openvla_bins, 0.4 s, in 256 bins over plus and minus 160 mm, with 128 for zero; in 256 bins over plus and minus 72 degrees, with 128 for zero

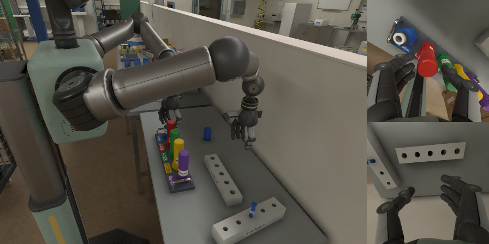R 239 74 895, -2 87 49, -25 -48 84, 55, tips 0 -37 145, 23 35 146, 0 35 147, -23 35 147. L -62 1 1119, -1 87 49, 73 35 -59, 56, tips 0 38 145, 23 -35 146, 0 -36 146, -23 -35 146. Base. Camera 721, 2 -87 -49

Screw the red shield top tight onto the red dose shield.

128 128 128 128 128 128 110 128 128 128 128 128 128 128 128 128 128 128 128 128 128 128 129 58 88 109 128 128 128 128 128 128 128 128 128 128 128 128 128 128 128
